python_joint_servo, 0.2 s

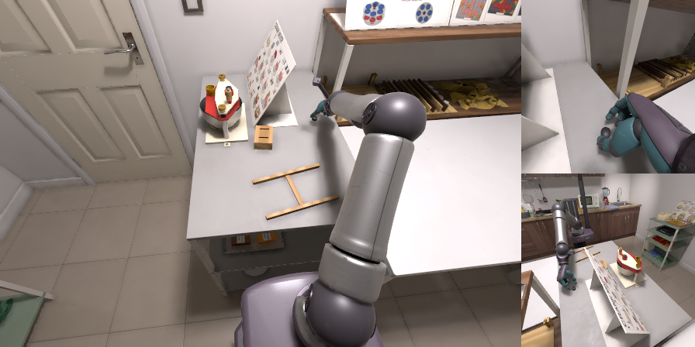R joints 27 55 17 67 -28 12 60, 790 -182 39, 41 35 -84, 68 -73 3, 21, tips 15 22 124, 15 72 126, 6 43 74, -10 40 66, -21 39 60. Torso joints 615. Base. Camera 18 144 634, 62 -7 -78, -11 -99 0
arm.servo_j([0.471, 0.953, 0.294, 1.162, -0.490, 0.207, 1.042])
arm.gripper.move(0.021)
arm.move_thumb(0.015, 0.022, 0.124)
arm.move_index(0.015, 0.072, 0.126)
arm.move_middle(0.006, 0.043, 0.074)
arm.move_ring(-0.010, 0.040, 0.066)
arm.move_little(-0.021, 0.039, 0.060)
torso.move(0.615)
base.move(0.000, 0.000, 0.000)

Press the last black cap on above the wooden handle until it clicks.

arm.servo_j([0.571, 1.010, 0.510, 1.041, -0.547, 0.409, 0.748])
arm.move_index(0.015, 0.072, 0.125)
arm.move_middle(0.006, 0.043, 0.075)
arm.move_ring(-0.010, 0.040, 0.065)
arm.move_little(-0.021, 0.039, 0.059)
